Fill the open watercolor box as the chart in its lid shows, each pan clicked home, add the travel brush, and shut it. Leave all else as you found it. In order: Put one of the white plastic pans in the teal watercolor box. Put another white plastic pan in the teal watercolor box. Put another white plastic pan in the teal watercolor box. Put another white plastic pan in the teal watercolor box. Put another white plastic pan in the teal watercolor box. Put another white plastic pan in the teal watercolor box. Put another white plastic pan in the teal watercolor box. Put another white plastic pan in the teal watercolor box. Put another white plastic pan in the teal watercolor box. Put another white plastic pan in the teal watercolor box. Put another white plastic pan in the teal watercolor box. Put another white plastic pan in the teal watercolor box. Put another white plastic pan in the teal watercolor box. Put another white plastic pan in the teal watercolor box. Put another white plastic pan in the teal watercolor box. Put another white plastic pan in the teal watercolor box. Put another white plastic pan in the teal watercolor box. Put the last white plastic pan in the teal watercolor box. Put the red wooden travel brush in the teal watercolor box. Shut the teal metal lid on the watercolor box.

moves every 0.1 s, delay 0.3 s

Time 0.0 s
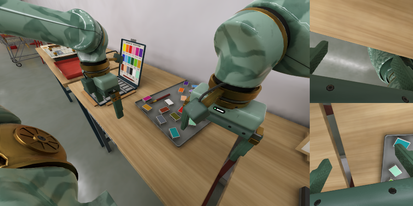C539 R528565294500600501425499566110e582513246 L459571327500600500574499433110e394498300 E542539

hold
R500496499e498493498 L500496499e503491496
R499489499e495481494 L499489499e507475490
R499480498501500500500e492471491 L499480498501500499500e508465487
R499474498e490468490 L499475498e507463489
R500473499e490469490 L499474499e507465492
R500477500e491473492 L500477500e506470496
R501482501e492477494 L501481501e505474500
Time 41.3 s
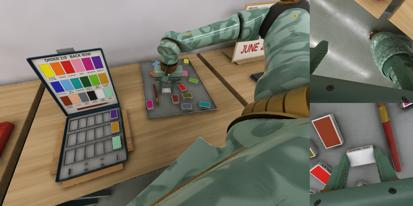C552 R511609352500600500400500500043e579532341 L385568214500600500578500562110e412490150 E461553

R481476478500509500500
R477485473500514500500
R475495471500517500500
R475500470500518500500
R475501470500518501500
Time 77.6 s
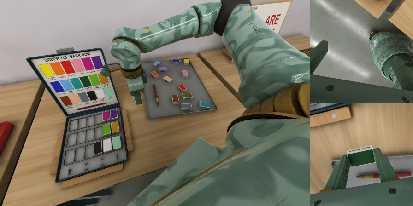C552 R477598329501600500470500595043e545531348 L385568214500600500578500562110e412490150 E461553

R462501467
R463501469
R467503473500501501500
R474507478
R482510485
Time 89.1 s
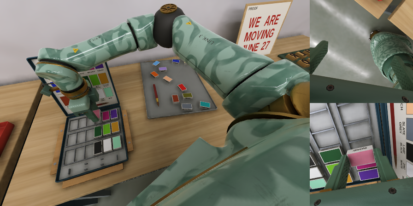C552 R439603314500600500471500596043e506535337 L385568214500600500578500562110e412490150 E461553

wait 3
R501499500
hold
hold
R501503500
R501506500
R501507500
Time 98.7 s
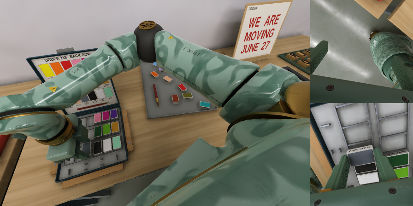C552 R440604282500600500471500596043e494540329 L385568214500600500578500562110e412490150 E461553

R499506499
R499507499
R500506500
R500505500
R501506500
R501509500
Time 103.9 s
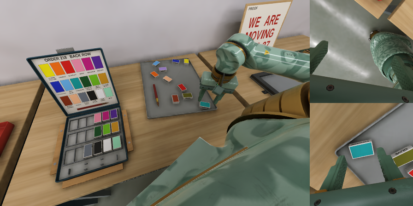C552 R553602331500600500403500524053e618551300 L385568214500600500578500562110e412490150 E461553

R500505499
hold
hold
R500500500500500500477
hold
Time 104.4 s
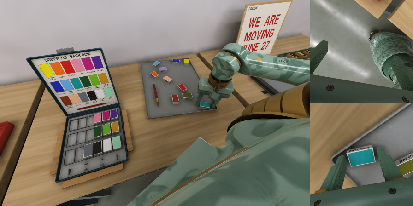C552 R552609330500600500403500524053e618552300 L385568214500600500578500562110e412490150 E461553

hold
hold
R501498499
R500491500
R498483501
R488476505500501500500
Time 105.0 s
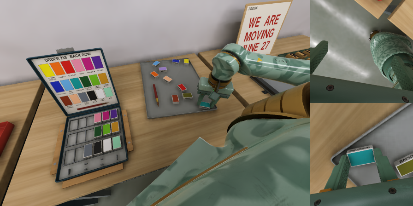C552 R552609330500600500403500524043e618552300 L385568214500600500578500562110e412490150 E461553

R476475509500504499500
R464484513500507499500
R455494514500510500500
R450499509500512501500
R449500502500513501500
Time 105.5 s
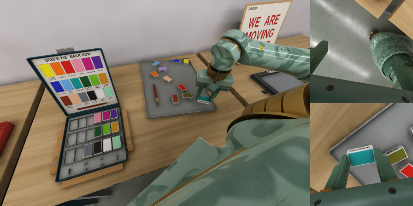C552 R547599333500600500404500526043e614549308 L385568214500600500578500562110e412490150 E461553

R449501495501514501500e454475539
R450501490501514501500e451477533
R451500485500514501500e448481528
R452501481500514501500
R452501478500514501500
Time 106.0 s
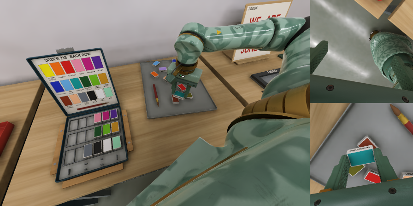C552 R520598336501600500412501547043e591536334 L385568214500600500578500562110e412490150 E461553

R453501477500514501500
R454501477500514501500
R453501477500514501500
R453501477500514501500
R454501477500514501500
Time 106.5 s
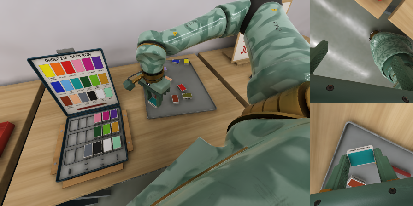C552 R494599326501600500428501569043e561530346 L385568214500600500578500562110e411490150 E461553

R454500477500514501500
R454500477500514501500
R454501478500514501500
R454501477500513501500
R455501478500511501500
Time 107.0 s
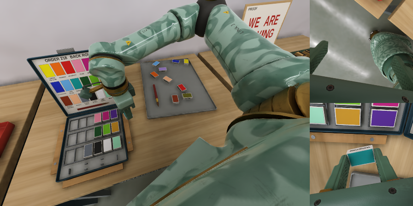C552 R468599313501600500449501586043e530532346 L385568214500600500578500562110e411490150 E461553

R458502480501508502500
R466506484501505502500
R474510488500503501500
R485512493
R493512497
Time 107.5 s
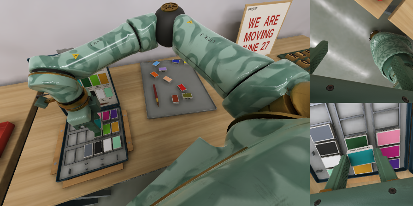C552 R443600301501600500468500595043e505534336 L385568214500600500578500562110e412490150 E461553

R498507500
hold
hold
hold
R500502500
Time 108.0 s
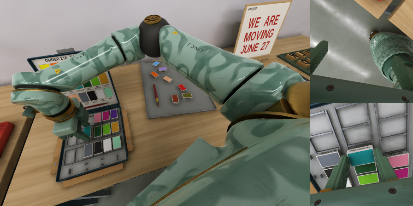C552 R435605297500600500471500596043e497538331 L385568214500600500578500562110e411490150 E461553

R500505499
R501506499
R501506500
R500506500
R500506500
R501508500
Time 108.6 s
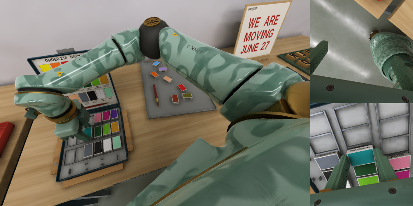C552 R435607297500600500471500596043e497540331 L385568214500600500578500562110e411490150 E461553

R502512500
R502513500
hold
hold
R501506500
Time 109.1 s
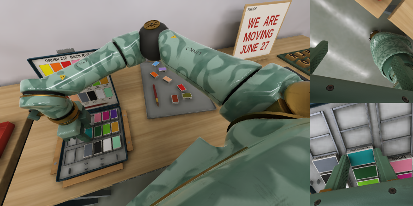C552 R435609297499600500471500596043e497541332 L385568214500600500578500562110e411490150 E461553

R501501500500500499510
R500500500
hold
R501499499
R501498499
R501490500
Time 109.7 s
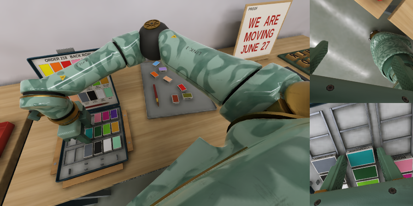C552 R435609297500600500471500596053e497541331 L385568214500600500578500562110e412490150 E461553

R503480502
R513475508
R525475516
R537484524500499500500
R544495528499498500500
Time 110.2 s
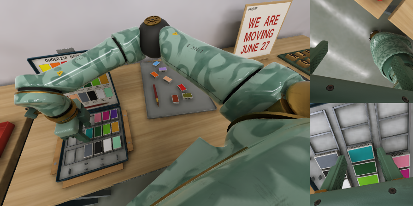C552 R436605297500600500471500596053e498538332 L385568214500600500578500562110e412490150 E461553

R547499529499498499500
R548500529500498499500
R547500529500498499500
R547501530500497499500
R547501530
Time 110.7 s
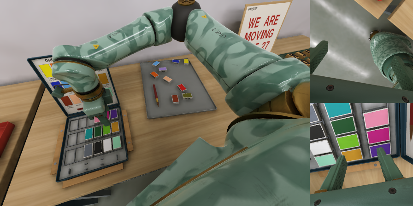C552 R456598310499600500469500595053e519532343 L385568214500600500578499562110e411490150 E461553

R547500529500498499500
R548500529500498499500
R548501530500498500500
R547501530500498500500
R547500530500497499500
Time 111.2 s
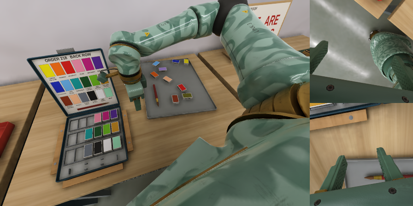C552 R481598326500600500465500594053e549531348 L385568214500600500578499562110e411490150 E461553

R547500529
R547500529500498499500
R546501529500498499500
R543501528
R537504524501499499500
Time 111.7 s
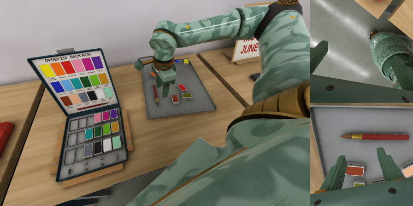C552 R507598342499600500461500592053e579534341 L385568214500600500578499562110e411490150 E461553

R530507518
R520510512
R509511506500500500500
R504507502
hold
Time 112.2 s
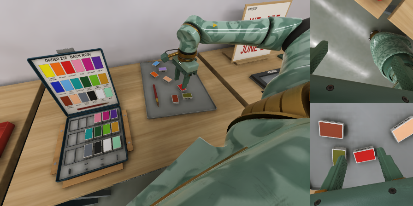C552 R528600356500600500458500591053e596539331 L385568214500600500578500562110e411490150 E461553

hold
hold
hold
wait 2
R499500500
hold
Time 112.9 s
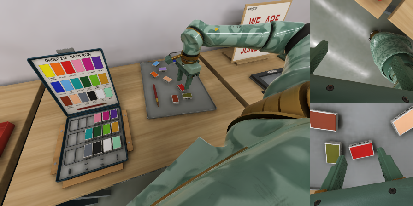C552 R531603357500600500458500591053e597540330 L385568214500600500578500562110e411490150 E461553

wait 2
R501507499
R501514500
R500514500
R500511500
R500505500500501500500
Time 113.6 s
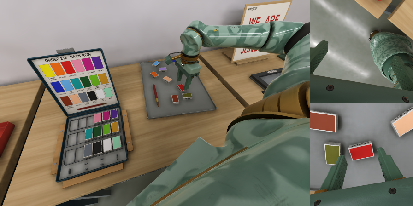C552 R531604357500600500458500591053e597540330 L385568214500600500578500562110e411490150 E461553

hold
hold
R501500500500500500477
hold
hold
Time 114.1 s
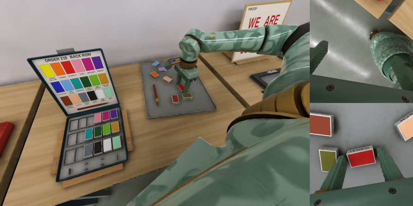C552 R531609357500600500459500591053e596540331 L385568214500600500578500562110e411490150 E461553

hold
R500498499
R500490499
R498481498
R487476492
R475475484
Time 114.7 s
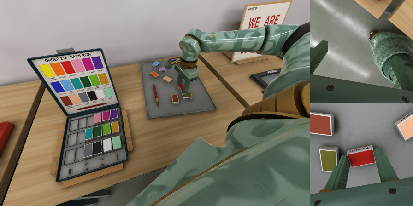C552 R531609357500600500459500591043e596540330 L385568214500600500578500562110e411490150 E461553

R465484476500501500500e477487517
R458495471500502500500
R455500470500502500500
R454501469500502500500
R454501469500502501500
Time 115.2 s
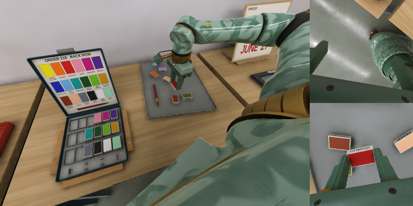C552 R519598349500600500460500592043e591536334 L385568214500600500578500562110e412490150 E461553

R454501469499502501500
R454501470499502501500
R453501471500502501500e446497509
R451500473500502501500e442496504
R450501476500502501500e443500500
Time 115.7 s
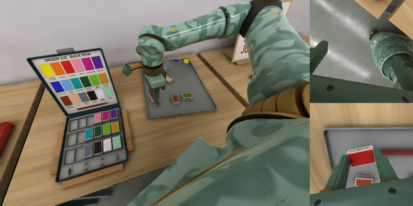C552 R493598333501600500464500593043e566532345 L385568214500600500578500562110e412490150 E461553

R450501479500502501500
R449501482500502501500
R447501484500502501500
R447501487500502501500
R448501489500502501500
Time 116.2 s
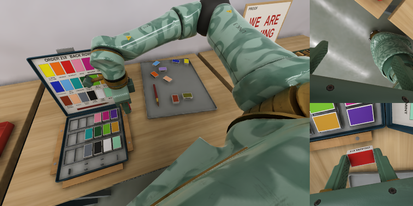C552 R469599320501600500467500594043e534531347 L385568214500600500578500562110e412490150 E461553

R451501491500502501500
R458505493
R467509494
R481512497
R491512499
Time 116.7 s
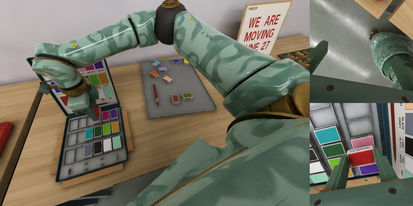C552 R439599313501600500471501596043e507533338 L385568214500600500578500562110e412490150 E461553

R497508500
hold
hold
hold
hold
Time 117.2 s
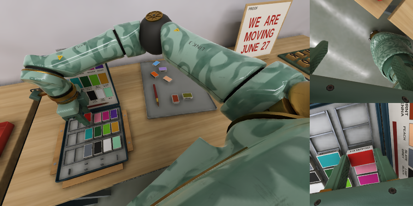C552 R431605312501600500471500596043e498537332 L385568214500600500578500562110e412490150 E461553

hold
R501499500
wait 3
R500503500
R500506500500501501500
R500507500
R500506499500500500500
R500506499
R501506500
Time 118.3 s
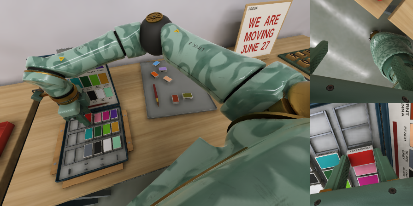C552 R431606312500600500471500596043e499538332 L385568214500600500578500562110e412490150 E461553

R502508500
R502512501
R502513501
hold
hold
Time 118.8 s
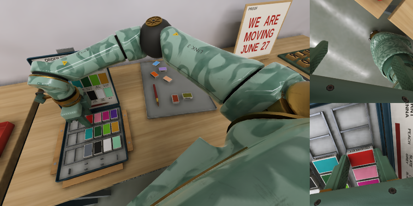C552 R431609312499600500472500596043e498540333 L385568214500600500578500562110e412490150 E461553

R501506500
R501501500500500499510
R500500500
hold
R501499499
R501497499
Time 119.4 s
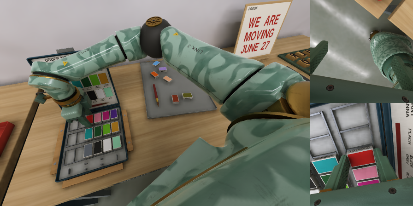C552 R431609312500600500471500596051e499539332 L385568214500600500578500562110e412490150 E461553

R501490500
R503482501
R514476502500499500500
R527474505500497500500
R540484508500495500500
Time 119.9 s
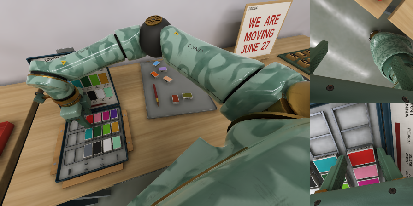C552 R431607312500600500472500596053e499538332 L385568214500600500578500562110e412490150 E461553

R549494509500493500500
R551499512499492500500
R551500515499492499500
R550500518500492499500
R549500522500491499500
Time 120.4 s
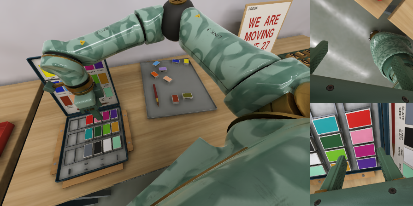C552 R448598315499600500465499594053e514531341 L385568214500600500578500562110e412490150 E461553

R547500527500491499500
R544500531500491499500
R541500534500491499500
R538500537500491499500
R536501540500491499500
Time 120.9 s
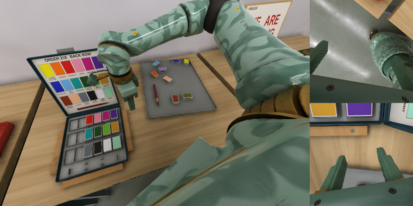C552 R474598326499600500450499587053e542529347 L385568214500600500578499562110e412490150 E461553

R534501543500491500500
R532500543500491500500
R531500542500492499500
R530500541500493499500
R528500539500494500500
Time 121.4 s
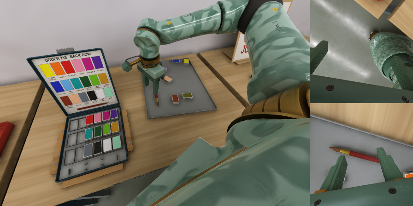C552 R495598347499600500436500576053e566530345 L385568214500600500578500562110e412490150 E461553

R525503533501496500500
R519507525501498499500
R512510516
R506511508
R503507503
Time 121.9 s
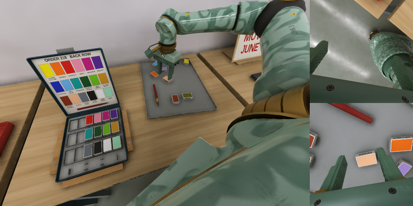C552 R510598368499600499427500568053e576531342 L385568214500600500578500562110e412490150 E461553

hold
hold
hold
hold
hold
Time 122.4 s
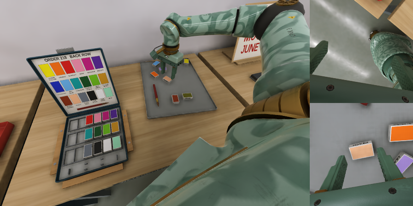C552 R514603373500600500426500567053e577533342 L385568214500600500578500562110e412490150 E461553

R500507500
R500514501
R500514501
R501510500
R501505500
hold
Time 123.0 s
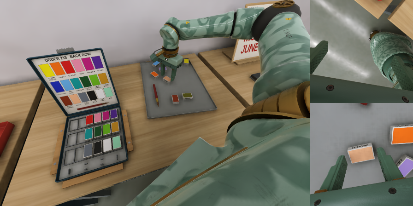C552 R514607373500600500426501567053e576534342 L385568214500600500578500562110e412490150 E461553

hold
R500500499500500501477
hold
R500499500500500500500
hold
R500498500
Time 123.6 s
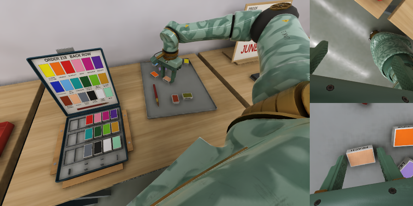C552 R514609373500600500426500567044e576535342 L385568214500600500578500562110e412490150 E461553

R500490499
R498481497
R490475488500501500500
R481475477500502500500
R472484468500504500500
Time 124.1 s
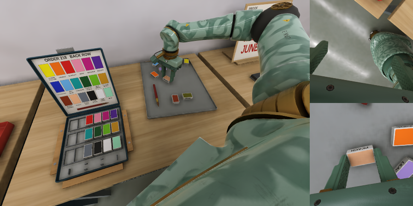C552 R514607373500600500426500567043e577535342 L385568214500600500578500562110e412490150 E461553

R467495462500506500500e478492507
R464500459500507500500
R464500458499508500500
R465500459499508500500
R464501458500508501500
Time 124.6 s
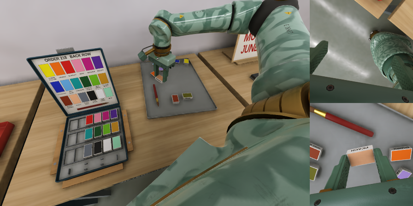C552 R504598362500600500430500571043e571530344 L385568214500600500578500562110e412490150 E461553

R464501458500507501500
R464500458500507500500
R464500458500508500500
R465501459499508501500
R464501459499508501500
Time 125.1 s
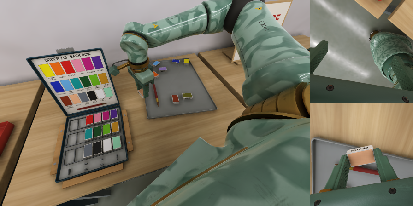C552 R482598337500600501442500581043e552529347 L385568214500600500578500562110e412490150 E461553

R464500459500508501500
R464500459500507501500
R464500458500507501500
R464501459500508501500
R465501460500508500500
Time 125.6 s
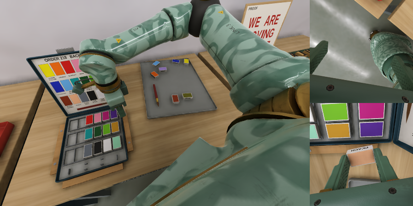C552 R462598314500600500455500589043e526531345 L385568214500600500578500562110e412490150 E461553

R465500460500506500500
R467501462500505501500
R473505468
R479508476500502501500
R487511486
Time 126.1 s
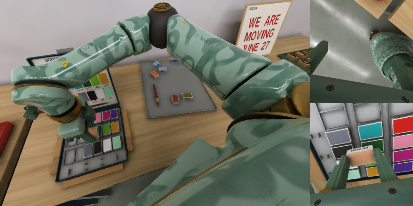C552 R443599291501600500468500595043e500534333 L385568214500600500578500562110e412490150 E461553

R494512494
R498508498
hold
hold
hold
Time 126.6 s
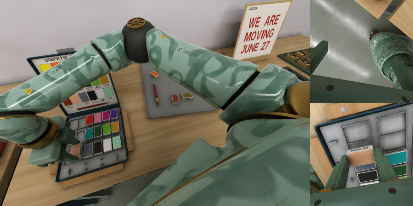C552 R433604280500600500471500596043e489538323 L385568214500600500578500562110e412490150 E461553

R500503500
R500507500
R500507500
R500505500
R500505500
R501506500
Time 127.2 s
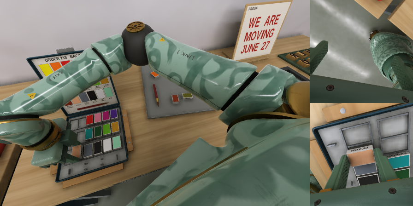C552 R432606280500600500471500596043e488539323 L385568214500600500578500562110e412490150 E461553

R501509500
R502512500
R502513501
hold
hold
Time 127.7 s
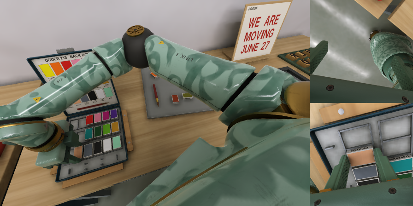C552 R432609280500600500471500596043e488541323 L385568214500600500578500562110e411490150 E461553

hold
R501506500
R501501500500499499510
R500500500
hold
R501499499
R501498500
